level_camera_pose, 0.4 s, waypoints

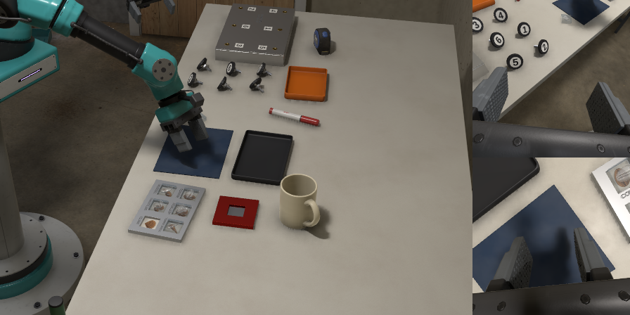R -90 1085 1515, 43 83 -35, -61 -3 -79, 52. L -217 1003 2021, 46 41 -79, -87 4 -49, 94. Camera 1149, 1 60 80, 100 -1 0
R478771629543583465439497421052 L446751755546541421413504451094

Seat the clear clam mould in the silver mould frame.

R479773669531584455418499443052
